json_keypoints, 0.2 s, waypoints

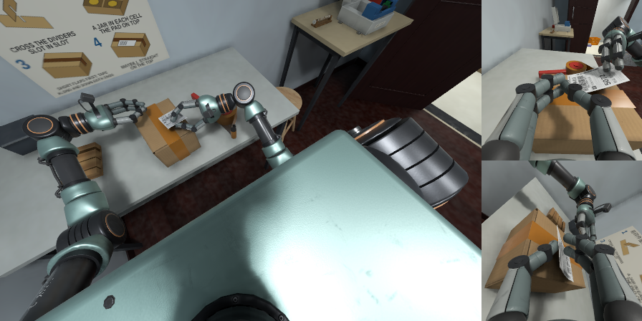R 515 -49 165, 29 93 -21, 56 1 83, 5, tips 0 -12 145, 12 11 147, -12 10 147. L 626 34 173, 8 -97 -24, -100 -9 0, 0, tips 0 6 145, 12 -3 146, -12 -3 146. Base. Camera 106 -34 589, 36 -24 -90, -54 -84 0
{"right": {"points": [479.8, -161.0, 189.5, 507.8, -49.1, 154.3, 521.8, -48.8, 174.9], "thumb": [0.0, -11.8, 145.4], "index": [11.5, 10.5, 146.5], "middle": [-11.5, 9.9, 147.0]}, "left": {"points": [616.1, 150.2, 201.6, 616.2, 33.3, 172.6, 636.2, 35.1, 172.6], "thumb": [0.0, 6.0, 144.5], "index": [11.5, -2.9, 146.1], "middle": [-11.5, -2.6, 145.8]}, "base": [0.0, 0.0, 0.000]}

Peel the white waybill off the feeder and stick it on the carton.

{"right": {"points": [480.9, -159.7, 193.5, 510.0, -47.7, 160.4, 521.3, -47.5, 176.9], "thumb": [0.0, -6.8, 145.4], "index": [11.5, 5.5, 146.5], "middle": [-11.5, 3.9, 147.0]}, "left": {"points": [627.9, 168.4, 204.7, 627.8, 51.5, 175.9, 647.7, 53.2, 175.8], "thumb": [0.0, 3.9, 144.5], "index": [11.5, -2.0, 145.1], "middle": [-11.5, -1.1, 145.1]}, "base": [-0.3, -0.3, -0.001]}
